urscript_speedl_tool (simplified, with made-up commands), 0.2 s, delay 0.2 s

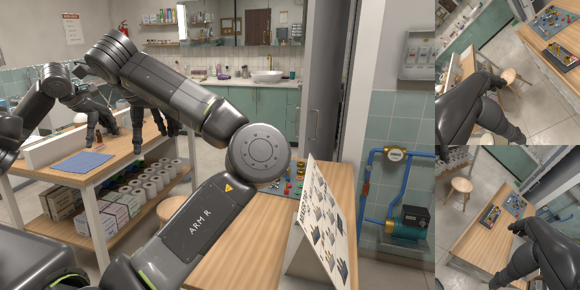R -159 238 639, 0 100 0, 38 0 92, 96, tips 15 -12 123, 21 106 124, 4 106 125, -13 107 122, -28 104 102. L -369 308 864, 0 100 -1, -38 0 -92, 96, tips 15 12 123, 21 -106 124, 4 -106 125, -13 -107 122, -28 -104 102. Base. Camera 703, -1 37 93, 100 4 0

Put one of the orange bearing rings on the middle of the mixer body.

right: speedl(in_tool([-0.015, 0.000, 0.001, 0.00, 0.00, 0.00]), a=5)
right: rq_move(0)
right: set_thumb([0.000, 0.000, 0.000])
right: set_index([0.000, 0.000, 0.000])
right: set_middle([0.000, 0.000, 0.000])
right: set_ring([0.000, 0.000, 0.000])
right: set_little([0.000, 0.000, 0.000])
left: speedl(in_tool([0.015, 0.000, -0.002, 0.00, 0.00, 0.00]), a=5)
left: rq_move(0)
left: set_thumb([0.000, 0.000, 0.000])
left: set_index([0.000, 0.000, 0.000])
left: set_middle([0.000, 0.000, 0.000])
left: set_ring([0.000, 0.000, 0.000])
left: set_little([0.000, 0.000, 0.000])
set_base([0.000, 0.038, -0.11])
